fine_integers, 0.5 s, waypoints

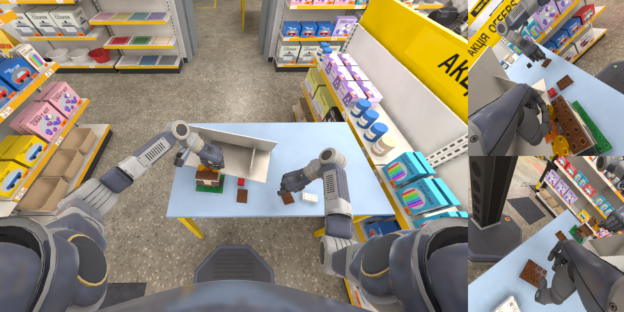R 385 -239 804, 1 0 -100, -25 97 0, 25, tips 17 19 107, 16 75 108, 6 43 74, -10 41 66, -22 39 60. L 468 84 875, 0 0 -100, 12 99 0, 0, tips 17 -40 106, 19 -51 107, 7 -44 73, -10 -40 65, -21 -39 59. Base. Head 0 56. Camera 104 0 1512, 56 0 -83, 0 -100 0
38461,-23887,80441,-3988,31069,45,2469,1667,1934,10670,1628,7468,10785,646,4338,7391,-957,4066,6611,-2158,3929,5954,46839,8363,87532,1934,31320,-15,0,1709,-4002,10594,1927,-5116,10715,657,-4392,7342,-977,-3995,6541,-2128,-3946,5937,0,0,0,10,9766

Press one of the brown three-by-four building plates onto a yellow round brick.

38488,-23887,80409,-3988,31074,48,2438,1632,1915,10686,1625,7473,10780,642,4341,7352,-958,4067,6614,-2144,3930,5965,46853,8568,86489,1934,31335,-2,0,1909,-4906,10061,2142,-4259,10236,670,-4409,6654,-965,-4002,5864,-2080,-3947,5483,-2,4,-2,10,9760
